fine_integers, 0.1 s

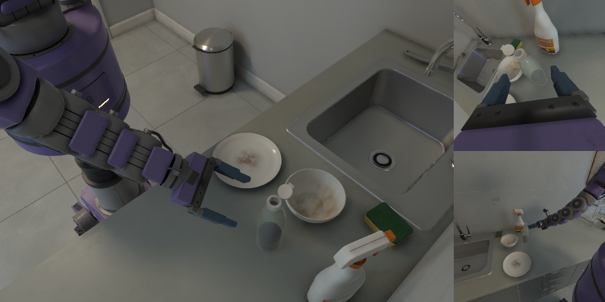R 598 37 970, 72 44 -54, 36 -90 -26, 85. Camera 824 -214 1556, -43 45 -78, 76 65 -4
59829,3675,97041,-24351,-2937,-12198,8452

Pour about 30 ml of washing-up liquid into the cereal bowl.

60072,4288,94854,-24453,-4376,-13507,8452
